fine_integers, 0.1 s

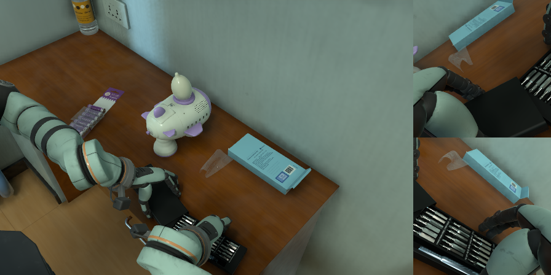R 448 -50 18, 4 16 -99, 99 14 6, 75, tips 12 -5 104, 20 83 105, 5 83 105. L 431 77 15, 4 -26 -96, -99 -15 0, 63, tips 14 -4 105, 17 -80 107, 3 -79 105. Base. Camera 253 -322 678, 40 55 -73, 80 -60 -1
44815,-5029,1784,-20001,-23194,-2258,7519,1211,-495,10422,2029,8258,10542,536,8310,10530,43061,7737,1493,22344,-19298,2991,6344,1414,-366,10467,1702,-8019,10685,341,-7921,10501,0,0,0

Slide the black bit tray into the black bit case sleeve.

45300,-8897,2071,-20285,-23054,-4196,7499,1147,-481,10414,2043,8262,10538,490,8276,10533,43021,7663,1501,22330,-19301,2963,4826,1265,-1693,10406,1694,-7950,10698,425,-6912,10426,0,-12,2
